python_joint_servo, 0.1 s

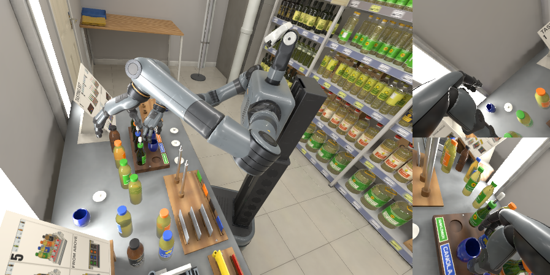R joints 41 14 -43 96 46 -75 -8, 544 103 115, 0 0 -100, 36 93 0, 63, tips 16 7 124, 27 87 125, 6 87 124, -13 41 66. L joints 66 99 -45 99 -99 79 -136, 559 378 378, 0 0 -100, -91 -42 0, 96, tips 17 13 122, 29 -106 123, 6 -107 125, -18 -107 121. Torso joints 688. Base. Camera 281 859 815, 0 -77 -64, -98 -14 17
right.servo_j([0.720, 0.241, -0.743, 1.669, 0.810, -1.301, -0.143])
right.gripper.move(0.063)
right.move_thumb(0.016, 0.007, 0.124)
right.move_index(0.027, 0.087, 0.125)
right.move_middle(0.006, 0.087, 0.124)
right.move_ring(-0.013, 0.041, 0.066)
left.servo_j([1.146, 1.728, -0.793, 1.720, -1.730, 1.372, -2.365])
left.gripper.move(0.096)
left.move_thumb(0.017, 0.013, 0.122)
left.move_index(0.029, -0.106, 0.123)
left.move_middle(0.006, -0.107, 0.125)
left.move_ring(-0.018, -0.107, 0.121)
torso.move(0.688)
base.move(0.000, 0.000, 0.000)

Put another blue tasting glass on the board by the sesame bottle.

right.servo_j([0.726, 0.285, -0.688, 1.757, 0.810, -1.386, -0.064])
right.move_thumb(0.017, 0.007, 0.124)
right.move_ring(-0.013, 0.040, 0.066)
left.servo_j([1.147, 1.727, -0.793, 1.720, -1.731, 1.374, -2.364])
